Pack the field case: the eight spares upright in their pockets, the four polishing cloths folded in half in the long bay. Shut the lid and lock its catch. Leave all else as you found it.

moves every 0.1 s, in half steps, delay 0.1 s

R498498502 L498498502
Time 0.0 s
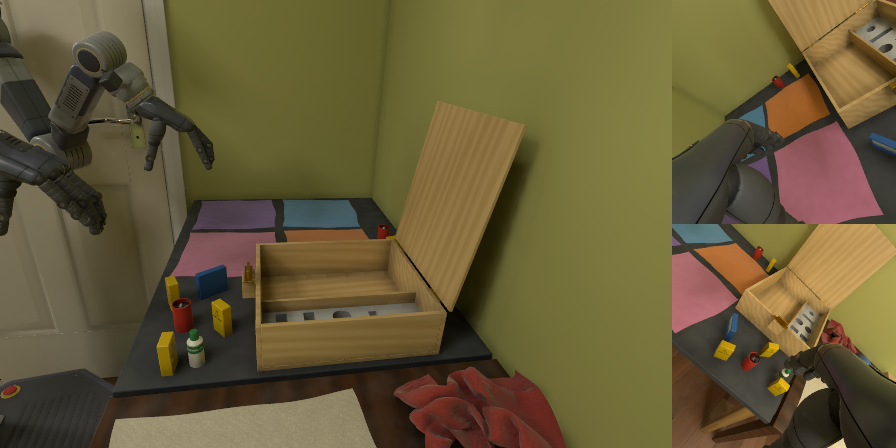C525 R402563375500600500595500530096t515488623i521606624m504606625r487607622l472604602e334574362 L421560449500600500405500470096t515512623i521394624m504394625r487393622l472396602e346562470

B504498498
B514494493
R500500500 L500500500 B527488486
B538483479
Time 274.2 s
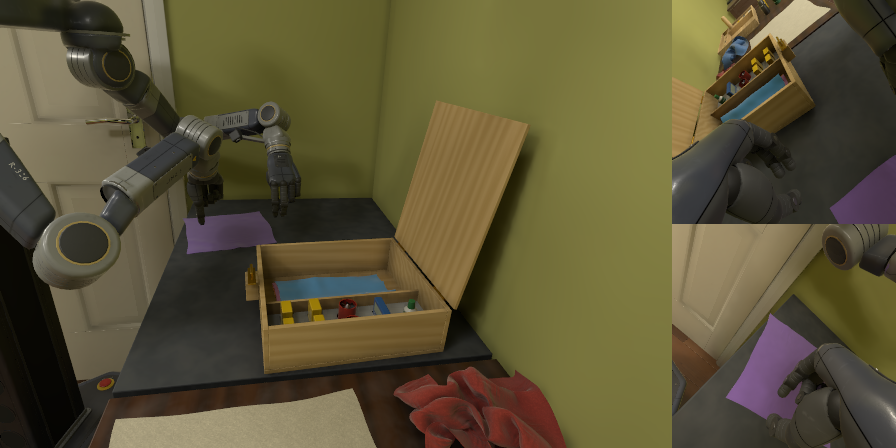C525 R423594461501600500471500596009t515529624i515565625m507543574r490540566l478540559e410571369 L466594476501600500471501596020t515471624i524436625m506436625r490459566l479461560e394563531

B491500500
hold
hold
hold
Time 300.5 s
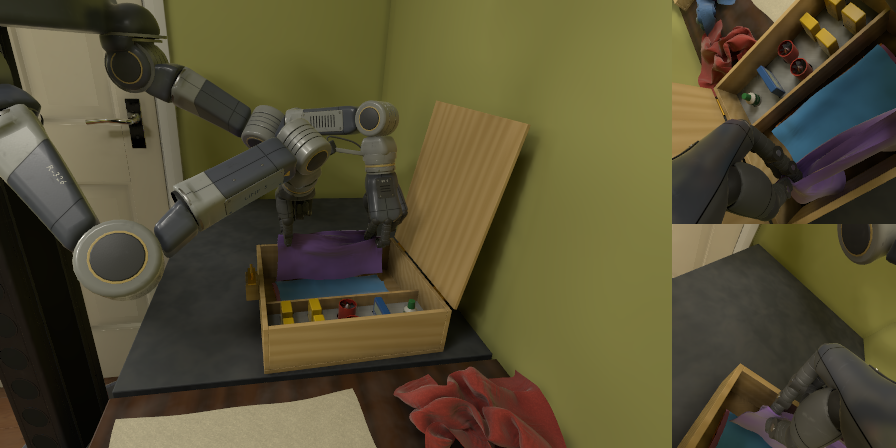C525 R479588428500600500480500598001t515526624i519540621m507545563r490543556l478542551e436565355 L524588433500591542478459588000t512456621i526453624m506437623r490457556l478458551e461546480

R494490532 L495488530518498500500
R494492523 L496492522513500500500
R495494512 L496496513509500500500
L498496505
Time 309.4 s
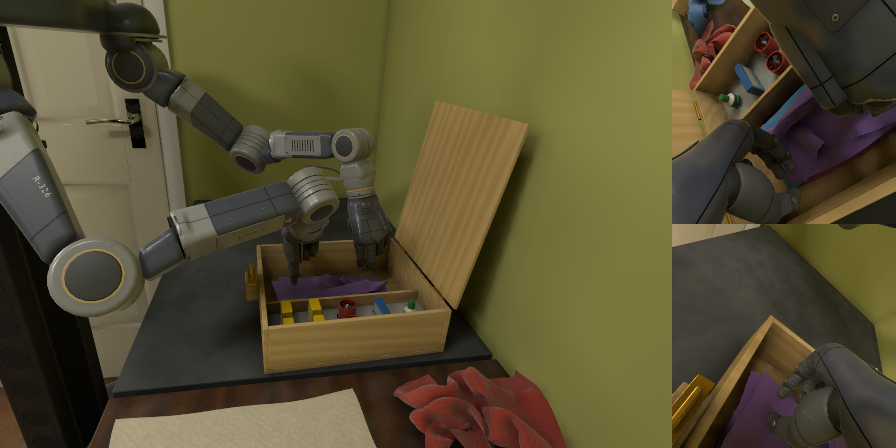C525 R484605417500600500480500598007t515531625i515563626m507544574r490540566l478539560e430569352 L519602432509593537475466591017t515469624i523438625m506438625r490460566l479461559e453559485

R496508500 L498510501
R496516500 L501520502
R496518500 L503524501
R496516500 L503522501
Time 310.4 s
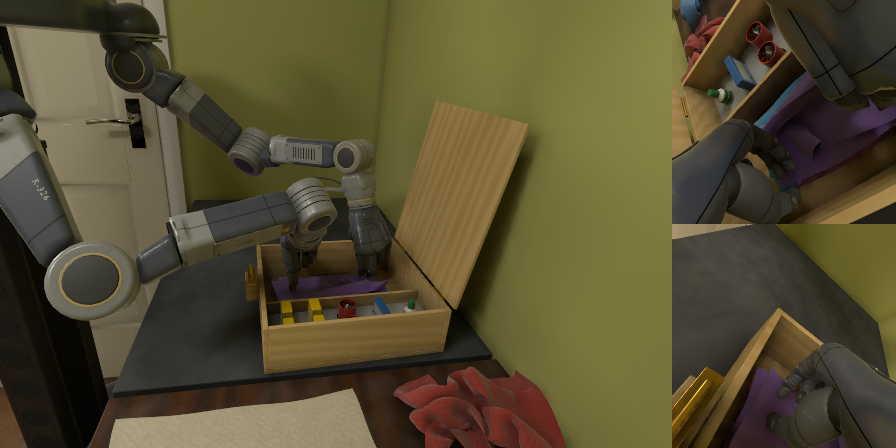C525 R483609417500600500480500598007t515531625i515563626m507544574r490540566l478539560e428571352 L520607432509593537475466591017t515469624i523438625m506438625r490460566l479461559e452560485

R498508501 L497510499
R497510499 L497512499
R497508499 L498510501
R497506499 L498506501
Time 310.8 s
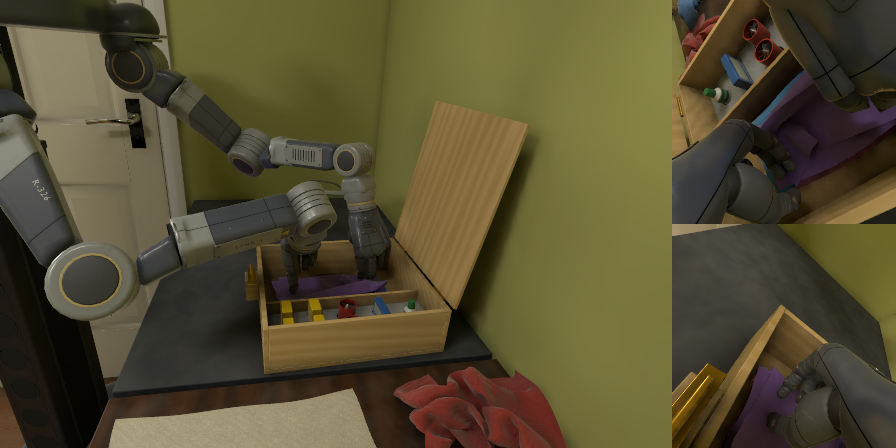C525 R483611417500600500480500598007t515531625i515563626m507544574r490540566l478539560e428571352 L520609432509593537475466591017t515469624i523438625m506438625r490460566l479461559e451561484

hold
hold
R498500501
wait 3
Ri500500499 L498502501
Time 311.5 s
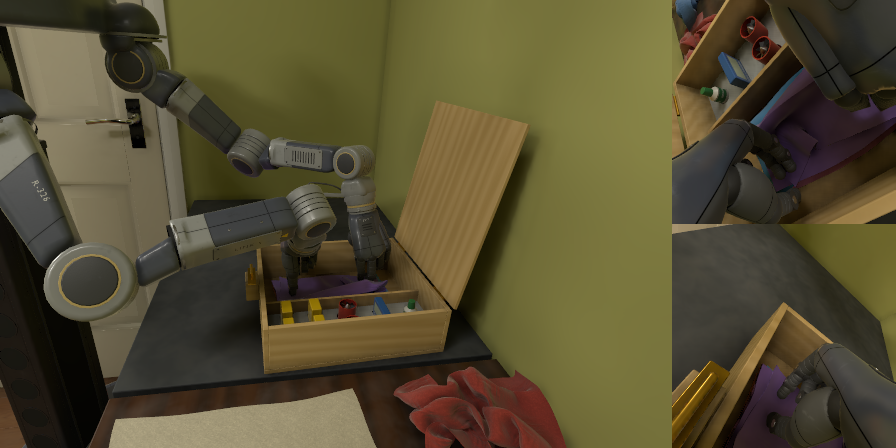C525 R483612417500600500480500598007t516531625i515563626m507544574r490540566l478539560e428571353 L520610432509593537475466591016t515469624i523438625m506438625r490460566l479461559e451561484

R497502499t499499499 L498504501
L496504500
R498502501 Li501499500
Rt500501500i500501500 L498500501
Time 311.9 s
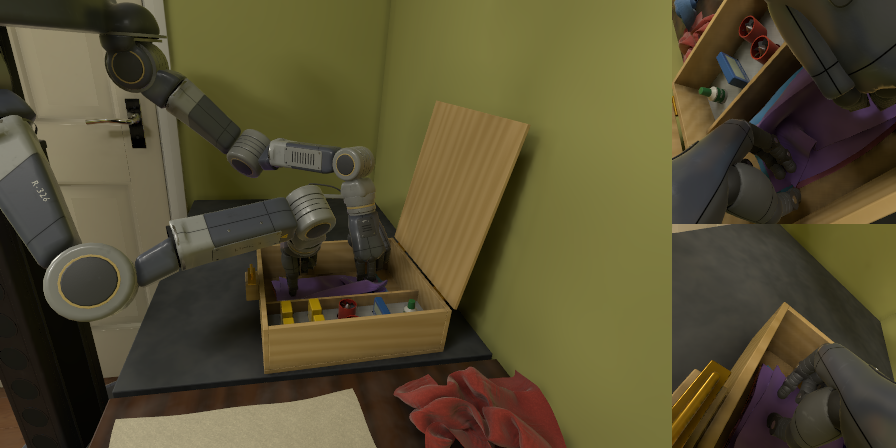C525 R483612417500600500480500598008t515530624i515563625m507544575r490540566l478539560e428571352 L520611432509593537475466591016t515469624i523439625m506438625r490460566l479461559e451561484

Rt501507499i501495499m500500498r500500499l500500499 Li501498500
Rt501513497i502489497m500500497r500500497l501500497
Rt501515496i502487496m500500497 Li500498501
Rm500500497r500500497
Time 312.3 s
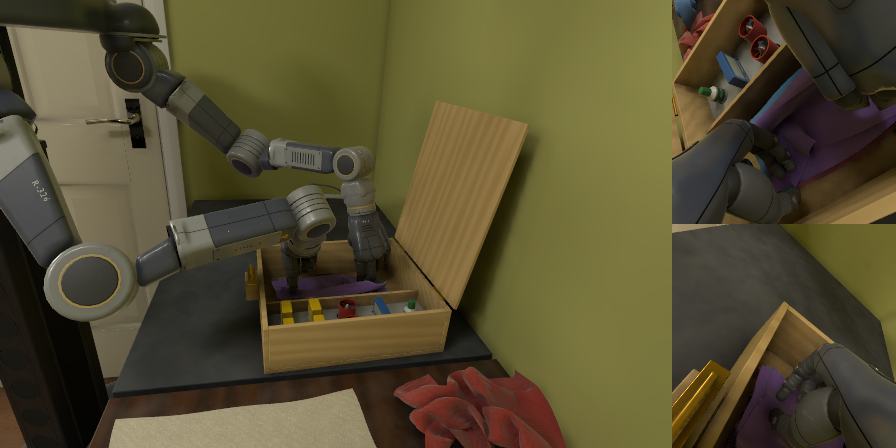C525 R483613417500600500480500598000t516538622i517556623m507544572r490540564l479539558e428571353 L520611432509593537475466591016t515469624i524439625m506438625r490460566l479461559e451561484

Rt500504499i500497499m500500497r500500497l501500497 Li500498501
Rt500499501i500501501m500500497 L498500501i500497501
Rt500498501i499502501m500500497r500500497 L501500502
Rt500498501i500502501m500500497r500501498l500501498 L505500502
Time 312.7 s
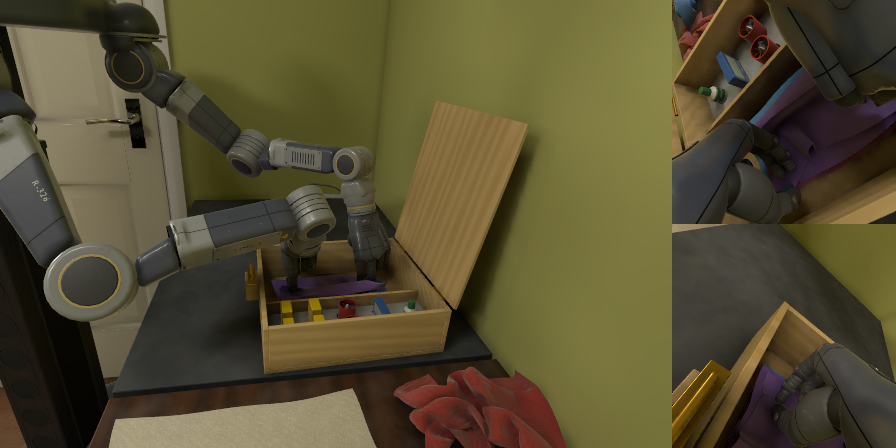C525 R483613417500600500480500598000t515539622i517556623m507544569r490540561l479539555e428571353 L520611433509593537475466591016t515469624i524438625m506438625r490460566l479461559e451561484

R497500499t500498501l500501499 L510500502
Rt500498501i500503501m499500500r499501500 L513500502
Rt500498501i499503501m500500502r499501502l500500502 L513500502
R497500499m500499503 L513500502
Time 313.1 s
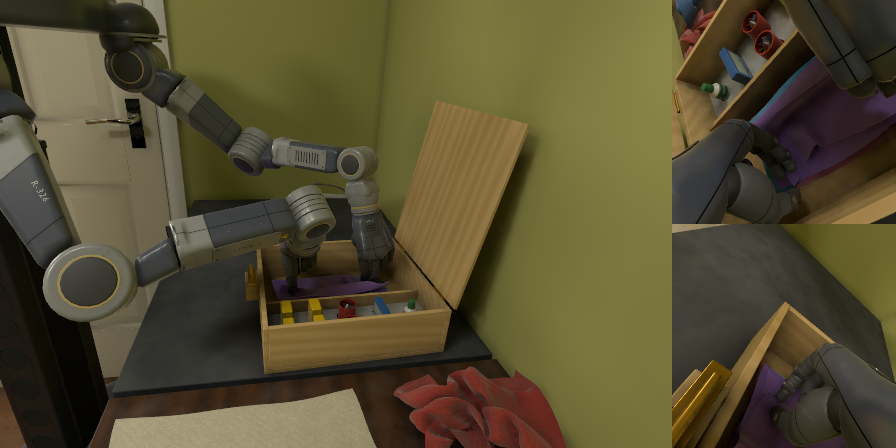C525 R483613417500600500480500598000t515538623i517557624m506544567r490541559l479540554e428572353 L522611433508593537475466591016t515469624i524438625m506438625r490460566l479461559e452560483

R496500500m500499503r500500503l500499502 L513500502
Rl500499502 L511500503
Rt500498500m500500502 L511500503i501497500
R497500499r500500501 L513500502
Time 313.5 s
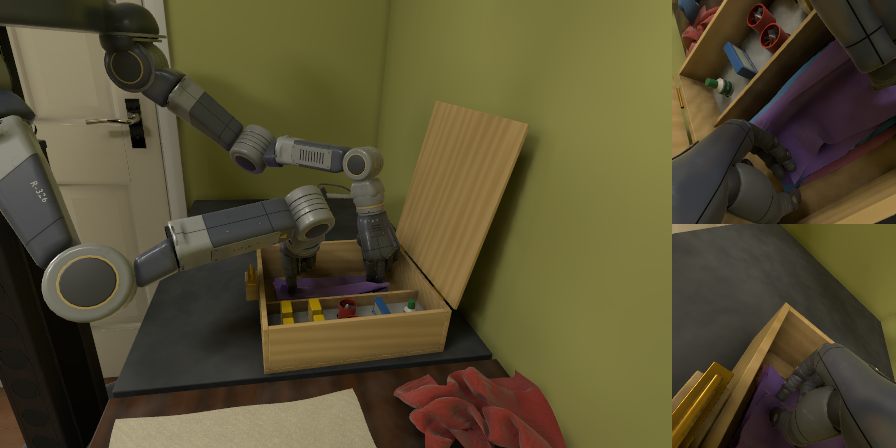C525 R483613417500600500480500598000t515537624i516559624m506543570r490541562l478539557e427572352 L525611433508593537475466591016t515469624i524438625m506438625r490460566l479461559e454558482

Rr500500501 L510500502
Ri500501501m500500501l501500501 L504500500i500497501
Rr500500501
hold
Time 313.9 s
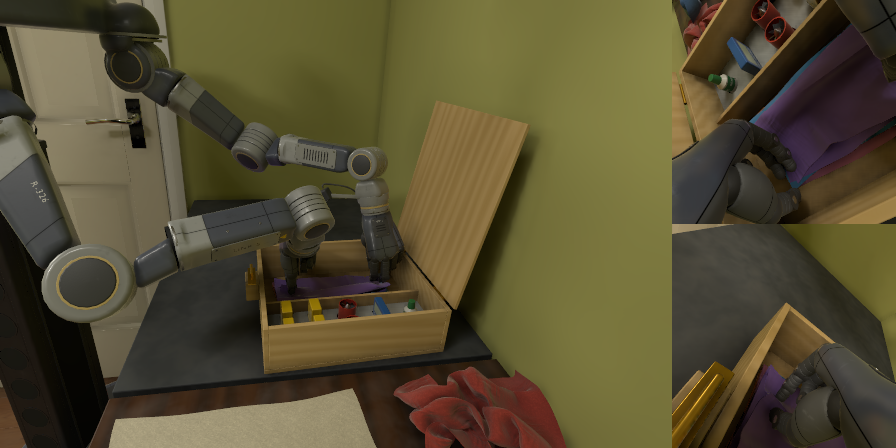C525 R483613417500600500480500598000t515536624i516559625m507543572r490541564l479539558e427572352 L527611433509593537475466591017t515469624i524438625m506438625r490460566l479461559e455557481

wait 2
R498498501t500498501i499502500m500500501r500500501 L498498501i500497501
R496490502t500496501i499504500m500500502l500500501 L498492501
R496480500t500494501i499506501r500500502 L498484501
R498468496t500494500i499505500l500500501 L497472499497500499500
R501460493t500496500l500500501 L495464496496500500500i500501500
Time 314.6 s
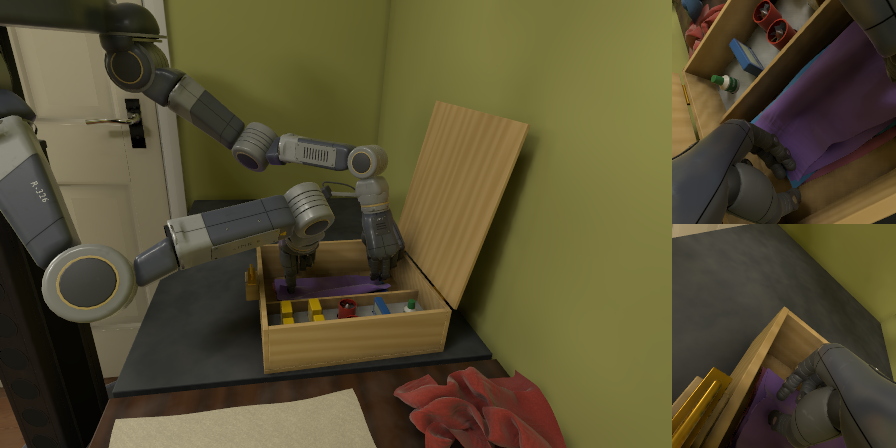C525 R482611417500600500480500598005t515533624i515562625m507543574r490541565l479539559e427572352 L527609434509593537475466591018t515469624i524436626m506438625r490460566l479461559e455556481

R499456489 L494462489492502502500i500502499
R498456488i500501500 L493464486486502503500i500503499
R500456487 L493466486483502502500
R500458487e515482485 L491468487483502502500e503496510
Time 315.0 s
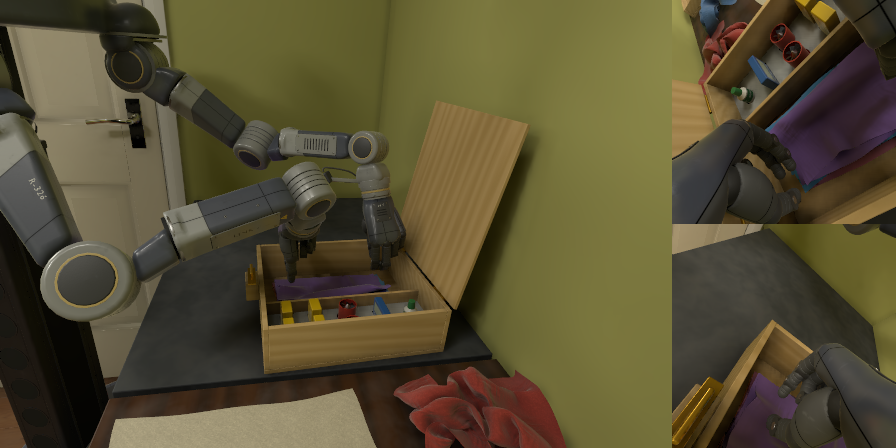C525 R483601415500600500480500598010t515529624i515564625m507543574r490541566l478539560e429570351 L527602431508595530477472593017t515469624i524437625m506438625r490460566l479461559e455555482

R500458487 L488466490484502504500
R498458483 L486466494484502504500
R495458482 L481468499486500503500
R494460480 L478468505488500502500
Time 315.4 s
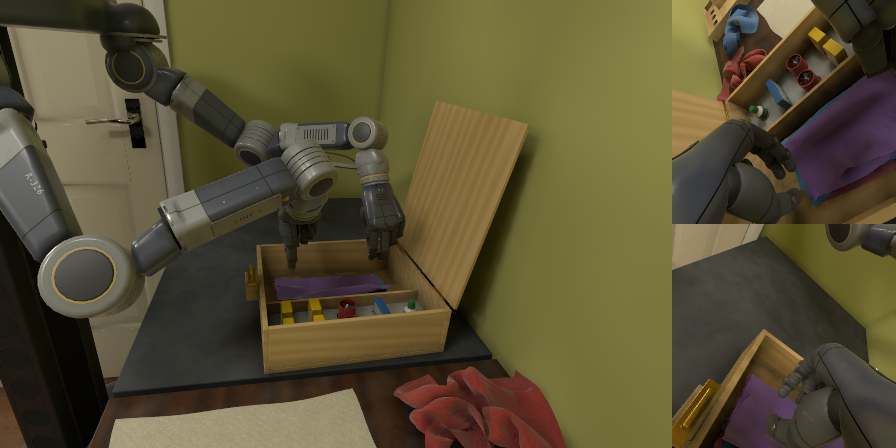C525 R483592412500600500480500598010t515529624i515565625m507543574r490541566l478539560e431567348 L525595428506598518479484596016t515469624i524438625m506438625r490460566l479461559e455556485

R493460479 L477468508488502504500
R495462478 L480470508490502503500
R495470482 L482476505492500502500
R496478488 L487482505494500501500
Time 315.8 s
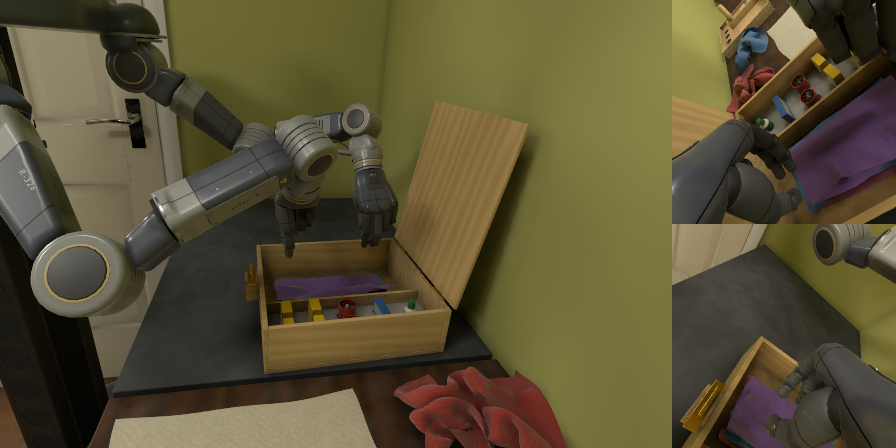C525 R482584407500600500480500598010t515529624i515565625m507543574r490541566l478539560e432564345 L520588429505599509480492598016t515469624i524438625m506438625r490460566l479461559e453558488

R497488495 L492490502
hold
R497500499
hold
L498496501500498500500t500504500i500496500m500496500
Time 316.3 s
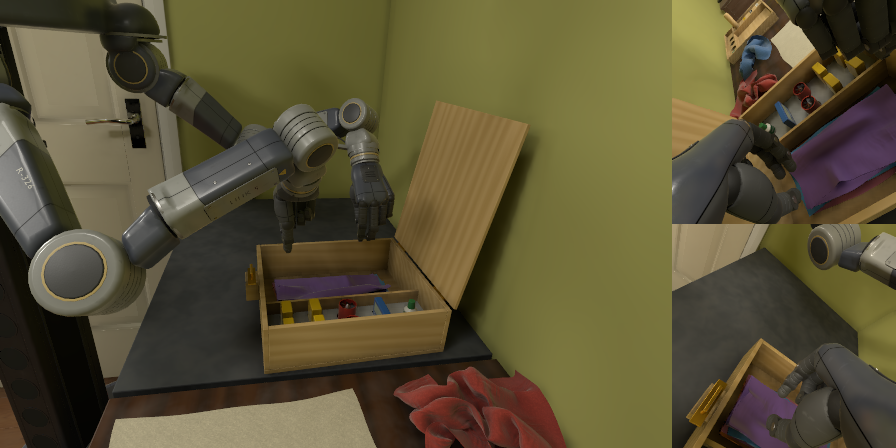C525 R482581406500600500480500598010t515529624i515565625m507543574r490541566l478539560e433563344 L519586430504600506480495598016t515469624i524438625m506438625r490460566l479461559e452559489

R495498494500504500500 L499486503497492499500
R488496486500508500500 L500474504495486498500
R484492477500512500500 L500460504490478498500t500501500
R480492470500514500500 L499448507487472498500
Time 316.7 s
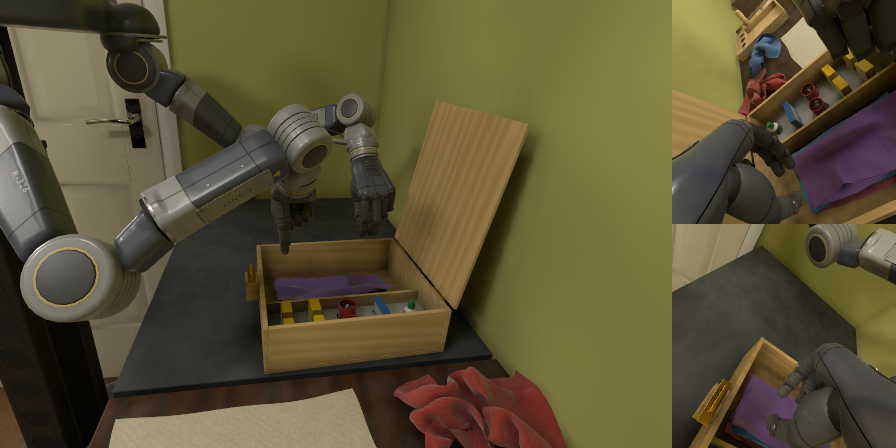C525 R480580403500600500484500599010t515529624i515565625m507543574r490541566l478539560e431564343 L519582430504600504472498596024t515473624i524434625m506434625r490460566l479461559e452559490

R479492468500516500500 L499444507487470496500
R479492468500516500500 L502444508488468495500
R479492468500516500500 L502444508489468497500
R478492466500516500500 L501444506487470498500
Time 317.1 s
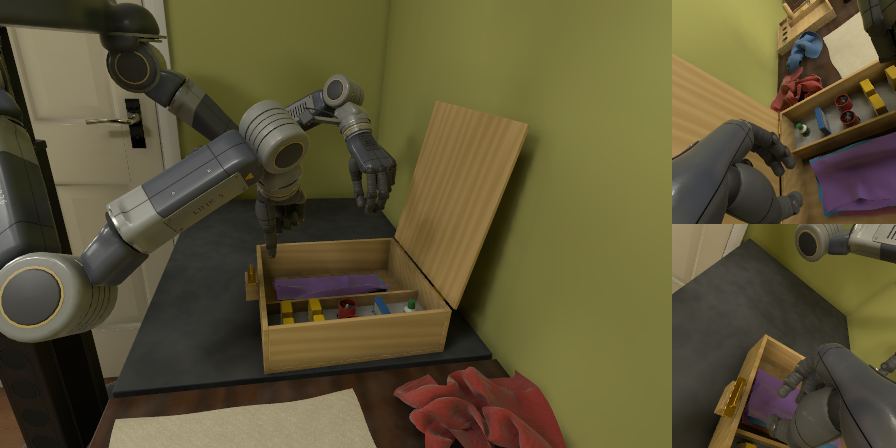C525 R476579396500600501496500600010t515529624i515565625m507543574r490541566l478539560e425568340 L520570431508600496450508586024t515473624i524434625m506434625r490460566l479461559e450561492

R478492466500516500500e473508483 L503444505487470498500e502494508
R479492468498516501500e473502474 L504446507488468495500
R479494468498516501500e472500472 L504446507489468492500
R479494468500516500500e469504480 L505444504491470491500
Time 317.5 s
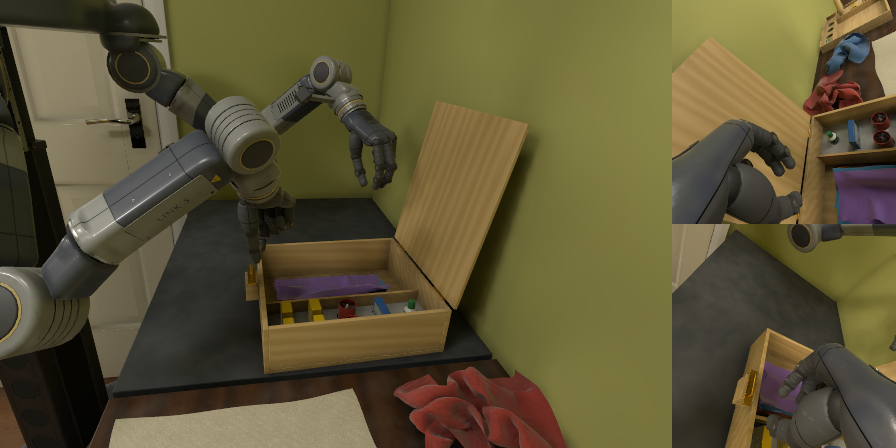C525 R472577389500600500509500600010t515529624i515565625m507543574r490541566l478539560e418570336 L521558433513599488432517571024t515473624i524434625m506434625r490460566l479461559e450561494

R480496470500516500500e468508487 L506444503494470489500
R481496472500516500500e469504484 L506446503495470487500
R481498472500516500500e468500478 L508446503494470488500
R482498473500516500500e471502484 L508444503494470488500
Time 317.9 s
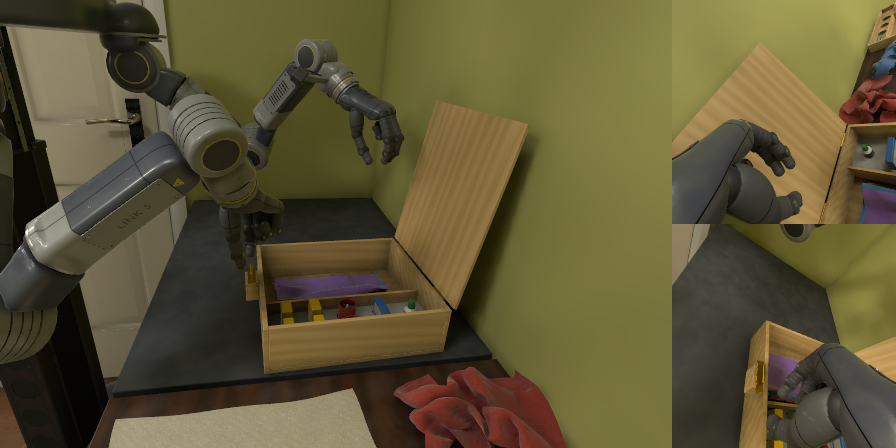C525 R468576382501600500521500598010t515529624i515565625m507543574r490541566l478539560e411571332 L523546433524596487419527553024t515473624i524434625m506434625r490460566l479461559e451559493

R482498473500516500500 L508446503495468487500
R482498473500516500500 L508446503496468488500
R482500473498518501500e470504491 L510448502494470489500
R482500473498518501500e468496483 L513450502494470488500
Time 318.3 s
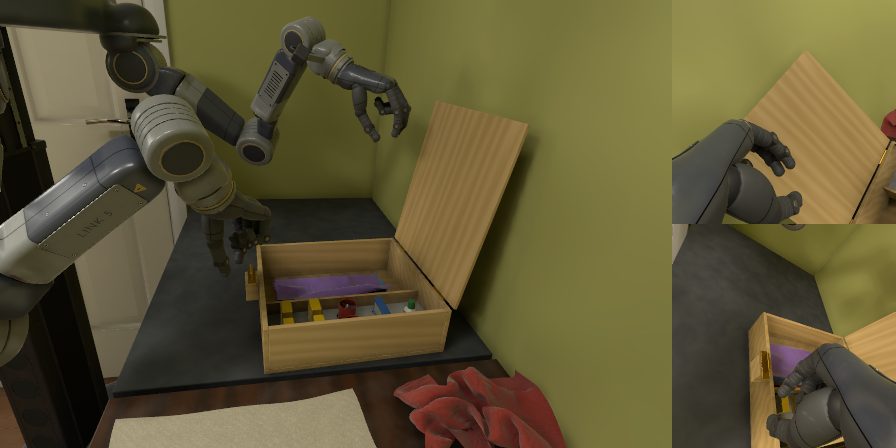C525 R464576376501600500533499594010t515529624i515565625m507543574r490541566l478539560e404573331 L526534434535593490412536531024t515473624i524434625m506434625r490460566l479461559e455555490

R482500473500516500500e469500489 L513454504495468487500
R483500475500516500500 L518454504495468487500
R483500475500516500500 L528452506498470488500
R483500475500516500500e470502498 L539450509501468488500
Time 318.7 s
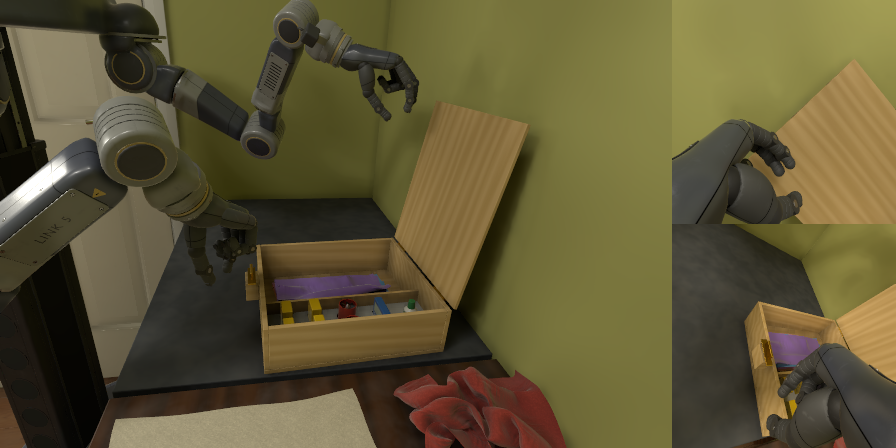C525 R460577370500600500545500589010t515529624i515565625m507543574r490541566l478539560e396574329 L531523435545589496411545508024t515473624i524434625m506434625r490460566l479461559e459549485

R482500473500516500500e465496489 L546452510501468488500
R483500475500516500500e469498493 L549458508501470488500
R485500481500512500500 L542468507502476490500
R491500487500508500500 L529478508501482493500
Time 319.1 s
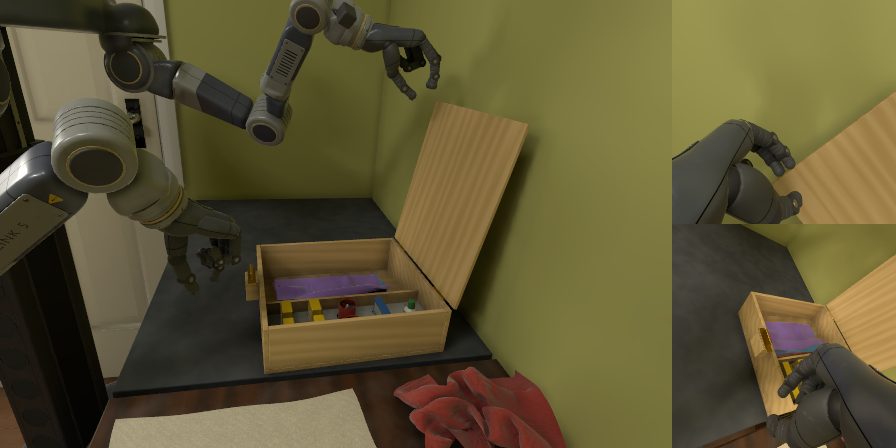C525 R457577364501600500556499583010t515529624i515565625m507543574r490541566l478539560e389575328 L541514437552585508416552488024t515473624i524434625m506434625r490460566l479461559e464539479

R495500494 L514488506500490496500
R497500499498502501500
hold
hold
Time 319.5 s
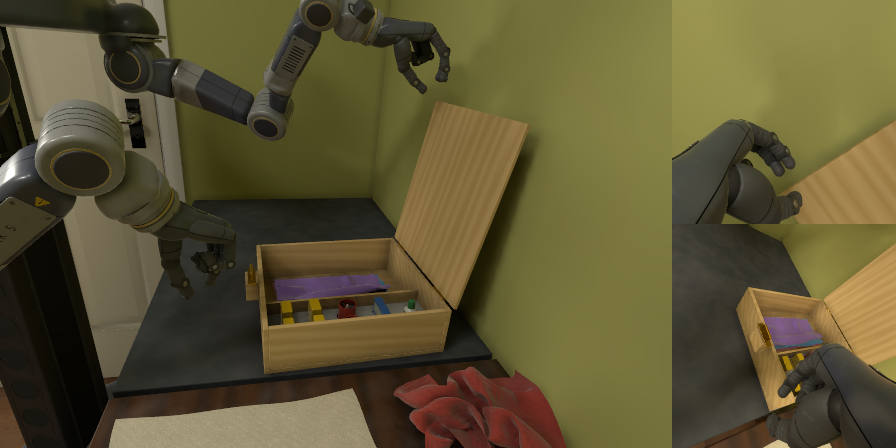C525 R456577363500600500558500581010t515529624i515565625m507543574r490541566l478539560e387576329 L545511437553584512418554483024t515473624i524434625m506434625r490460566l479461559e465536477

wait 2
R497498504 L497500504
hold
L497500504
hold
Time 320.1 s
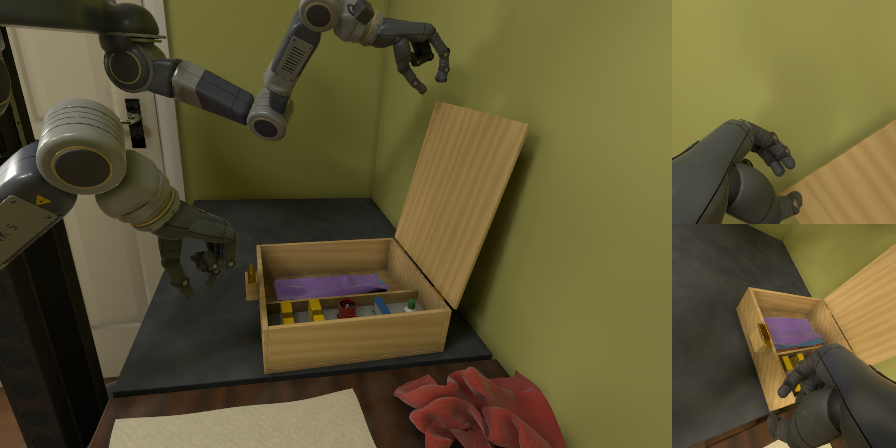C525 R456577363500600500558500581010t515529624i515565625m507543574r490541566l478539560e387575329 L545512438553584512418554483024t515473624i524434625m506434625r490460566l479461559e465536477

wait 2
L504500503
L509502504
L514504506
L520504508
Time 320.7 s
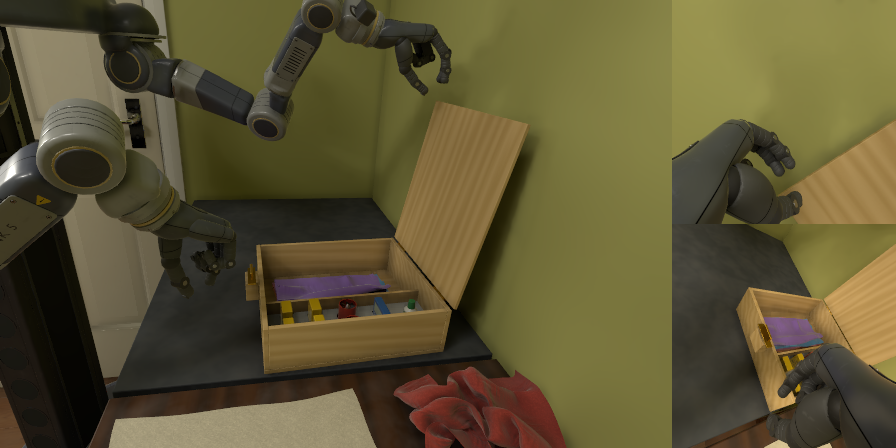C525 R456577363500600500558500581010t515529624i515565625m507543574r490541566l478539560e387576329 L546512438553584512418554483024t515473624i524434625m506434625r490460566l479461559e465536477

L523504509
L522504507
L522506507
L520506508
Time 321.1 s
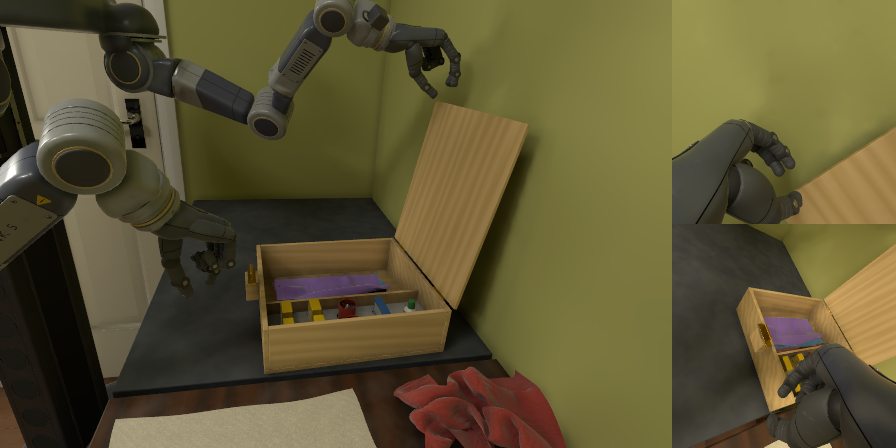C525 R456577363500600500558500581010t515529624i515565625m507543574r490541566l478539560e387576329 L551514439553584512418554483024t515473624i524434625m506434625r490460566l479461559e465535477

L514512506
L509518504
L504522503
L498522501
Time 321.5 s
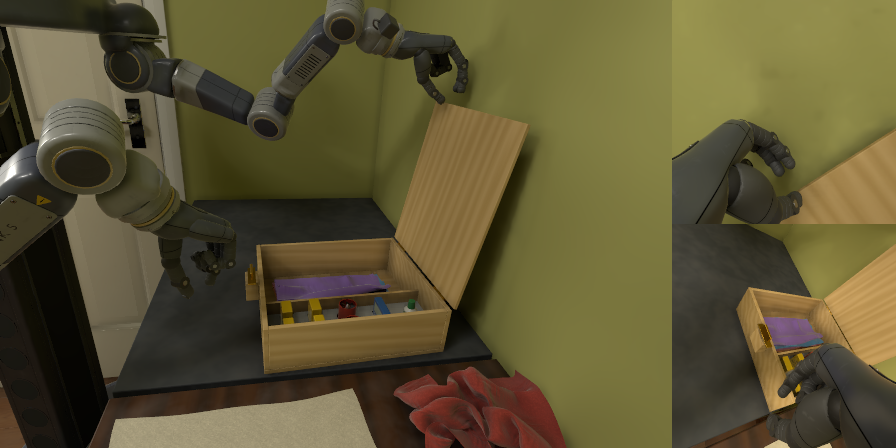C525 R456577363500600500558500581010t515529624i515565625m507543574r490541566l478539560e387576329 L555516440553584512418554483024t515473624i524434625m506434625r490460566l479461559e465536477

L494524501e496514509
L495524503
L495524503
L494524501
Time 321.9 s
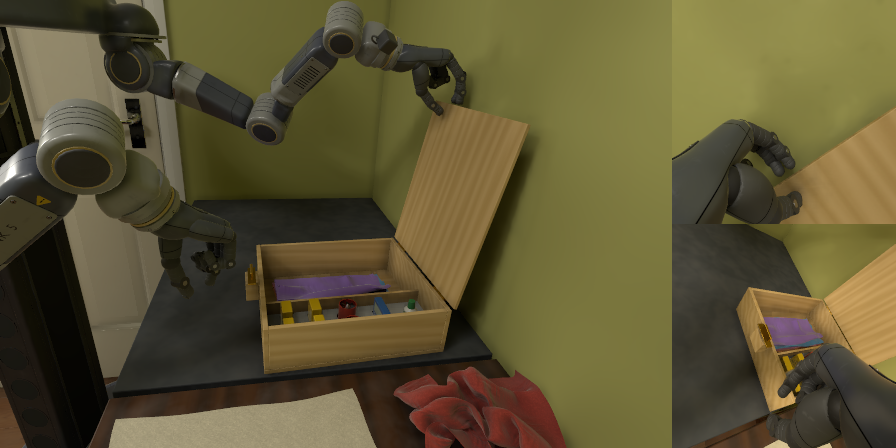C525 R456577363500600500558500581010t515529624i515565625m507543574r490541566l478539560e387576329 L555522440553584512418555483024t515473624i524434625m506434625r490460566l479461559e464540479

L496518500
L496512502
hold
hold
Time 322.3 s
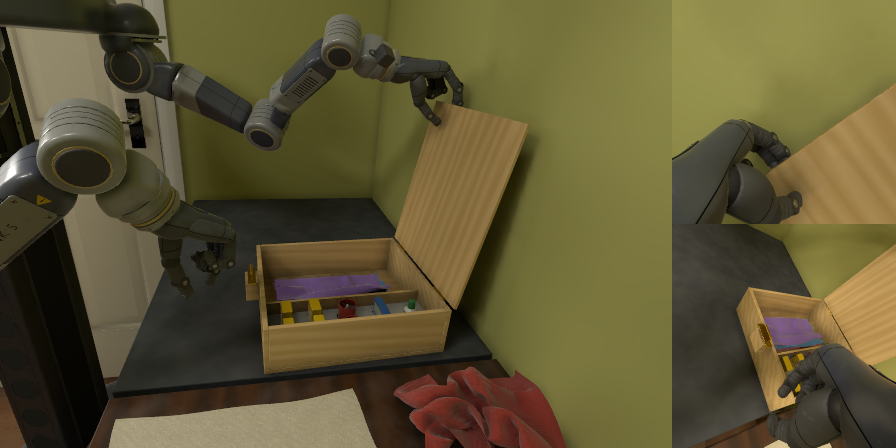C525 R456577363500600500558500581010t515529624i515565625m507543574r490541566l478539560e387576329 L554526440553584512418555483024t515473624i524434625m506434625r490460566l479461559e462543479

L498500501
hold
L496500502
L489498501
L479496499499500498500
L469494496
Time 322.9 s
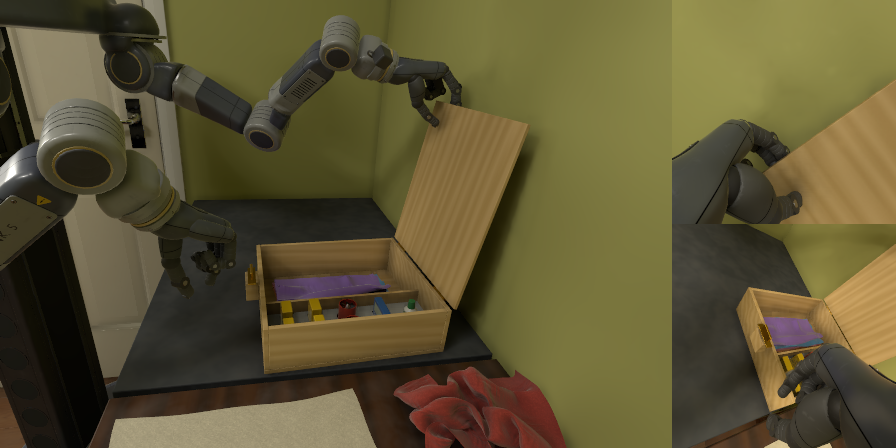C525 R456577363500600500558500581010t515529624i515565625m507543574r490541566l478539560e387576329 L553526440553584512418555483024t515473624i524434625m506434625r490460566l479461559e462543479

L462496493501500497500
L460496492
L458498493501500497500
L459498494501500497500
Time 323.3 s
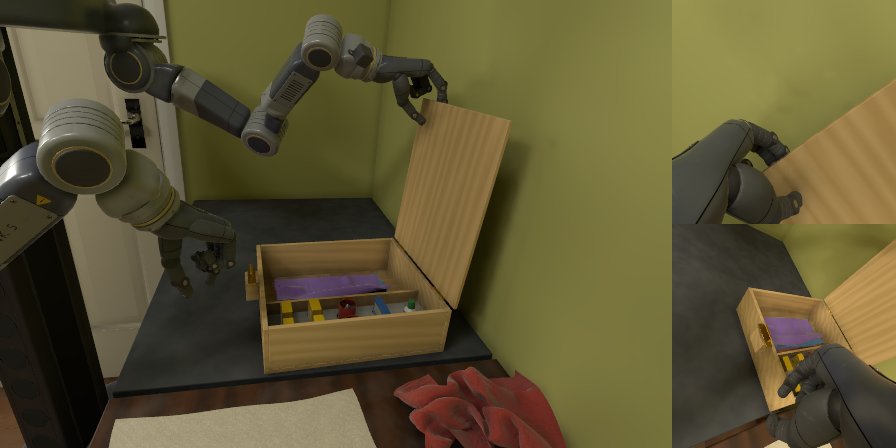C525 R456577363500600500558500581010t515529624i515565625m507543574r490541566l478539560e387576329 L545526438555583512419556483024t515473624i524434625m506434625r490460566l479461559e461546480

L459500494501500497500
L459502494501500497500e494510505
L458502493
L459504494501500497500
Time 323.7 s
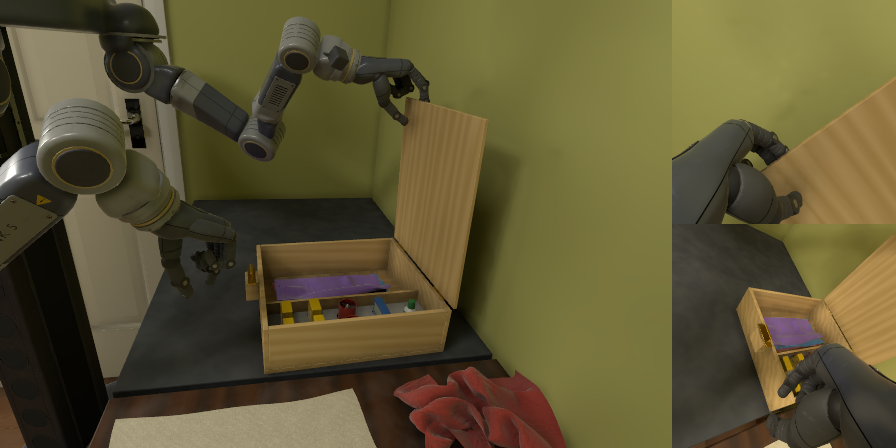C525 R456577363500600500558500581010t515529624i515565625m507543574r490541566l478539560e387575329 L536526436557581512420558484024t515473624i524434625m506434625r490460566l479461559e459550480

L460506492
L461506494501500497500
L461506494
L461508494501500497500
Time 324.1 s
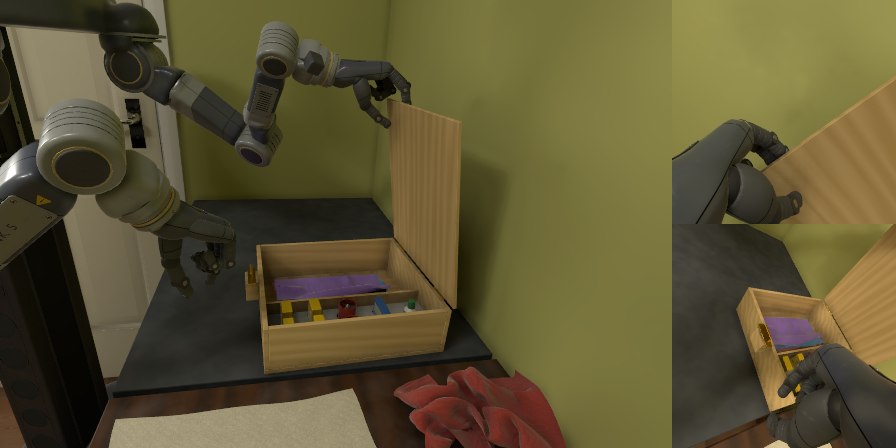C525 R456577363500600500558500581010t515529624i515565625m507543574r490541566l478539560e387575329 L528527434559580512422560484024t515473624i524434625m506434625r490460566l479461559e457553480

L459510494
L461512494499498498500
L463512494501500497500
L470510495501500497500
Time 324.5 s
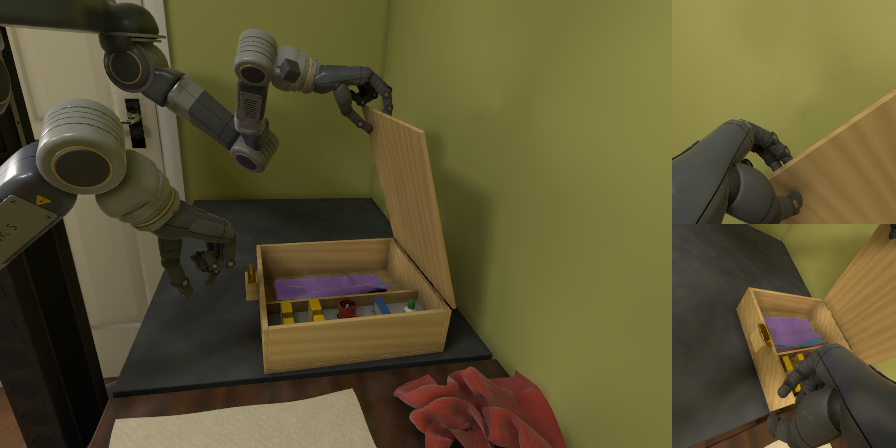C525 R456577363500600500558500581010t515529624i515565625m507543574r490541566l478539560e387575329 L520530432560579513423562484024t515473624i524434625m506434625r490460566l479461559e455557480

L478506498
L487502500
hold
hold
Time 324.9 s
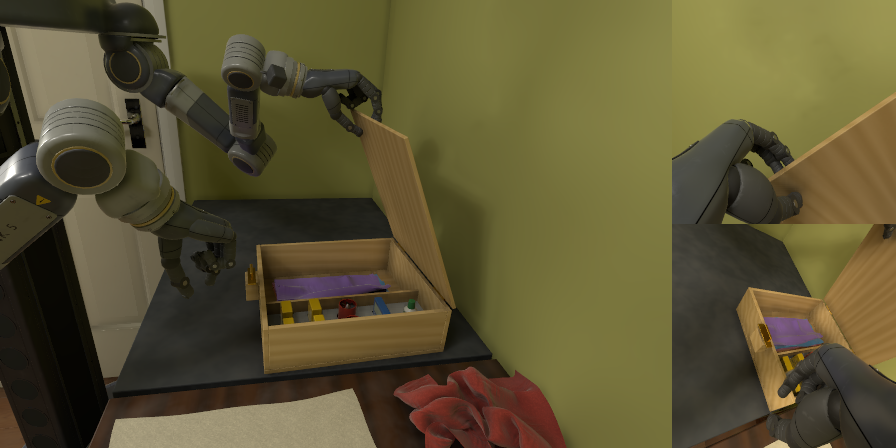C525 R456577363500600500558500581010t515529624i515565625m507543574r490541566l478539560e387575329 L516531432561578513424562484025t515473624i524434625m506434625r490460566l479461559e453559479

hold
Lt500499500
L496500502
L488504499e500500504
L478510498501500497500
L466516495
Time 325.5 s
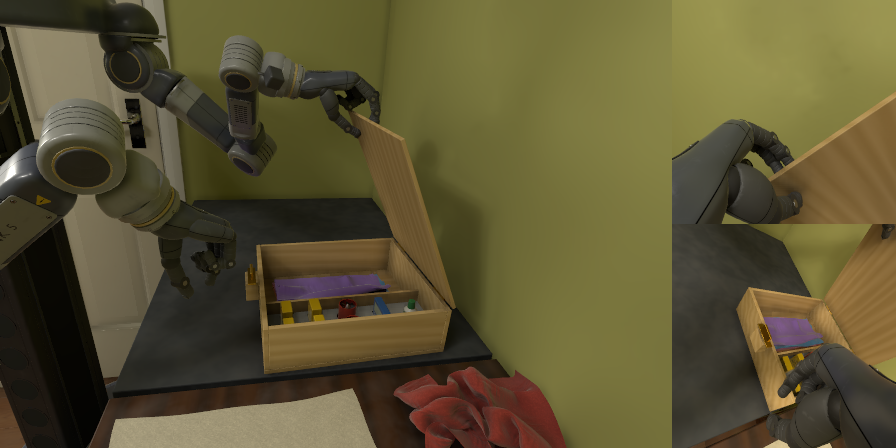C525 R456577363500600500558500581010t515529624i515565625m507543574r490541566l478539560e387575329 L514532431561578513424563484025t515473625i524434625m506434625r490460566l479461559e453559480

L456520494500500496500
L455524492
L455526492501500497500
L455528492501500497500t500498499
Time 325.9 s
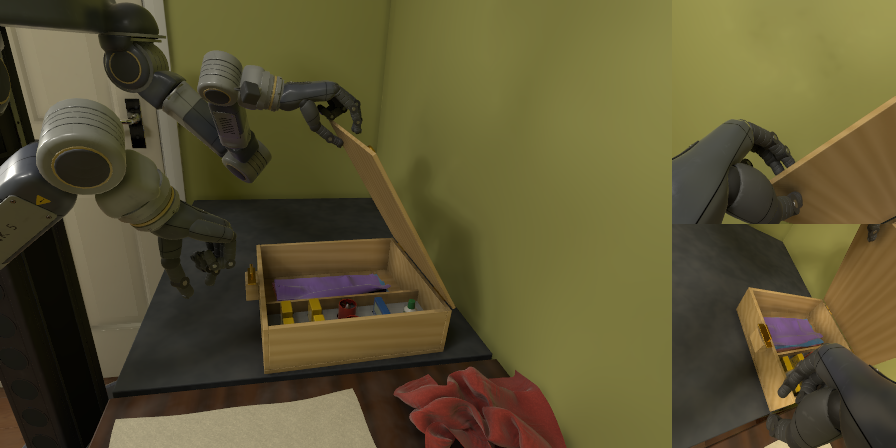C525 R456577363500600500558500581010t515529624i515565625m507543574r490541566l478539560e387575329 L506537430563576513425565484025t515473625i524434625m506434625r490460566l479461559e450563480

L458530493501500497500
L459532494501500497500
L459532494500500496500e459538494
L461532494500500496500e447544489
